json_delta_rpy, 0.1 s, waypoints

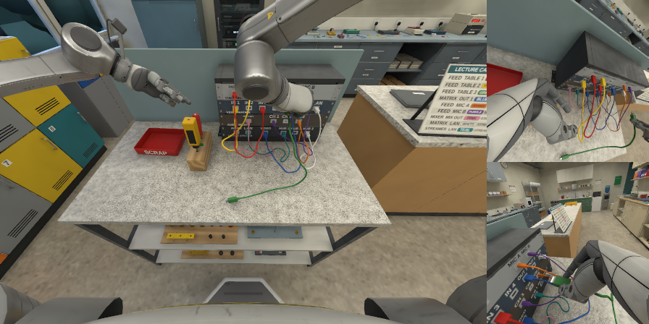R 590 -142 1148, 63 -7 -77, -10 -99 1, 7, tips 15 32 135, 17 62 136, 7 49 68, -11 47 60. L 613 187 1167, -32 -85 -42, -81 1 59, 16, tips 15 -28 134, 16 -74 135, 7 -47 81, -11 -43 71. Base. Head 0 48. Camera 134 2 1412, 67 0 -74, 0 -100 0

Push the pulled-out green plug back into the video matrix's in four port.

{"right": {"position": {"x": 53.6, "y": 15.4, "z": -29.7}, "rotation": {"roll": 0.5, "pitch": 0.2, "yaw": 5.2}, "grip": 0.00, "thumb": {"thumb_x": 4.0, "thumb_y": 35.1, "thumb_z": -14.1}, "index": {"index_x": 6.6, "index_y": -32.8, "index_z": -16.7}, "middle": {"middle_x": 0.0, "middle_y": 0.0, "middle_z": 0.1}, "ring": {"ring_x": 0.0, "ring_y": 0.0, "ring_z": 0.1}}, "left": {"position": {"x": 0.0, "y": 0.2, "z": -0.1}, "rotation": {"roll": 0.3, "pitch": -0.3, "yaw": 0.7}, "thumb": {"thumb_x": -0.4, "thumb_y": -0.3, "thumb_z": 0.8}, "index": {"index_x": -0.1, "index_y": 0.1, "index_z": 0.0}, "middle": {"middle_x": 0.0, "middle_y": 0.0, "middle_z": 0.1}, "ring": {"ring_x": 0.0, "ring_y": -0.3, "ring_z": -0.5}}, "base": {"forward": 0.1, "left": -0.5, "turn_left": 0.0}, "head": {"pan": 0.0, "tilt": -0.2}}
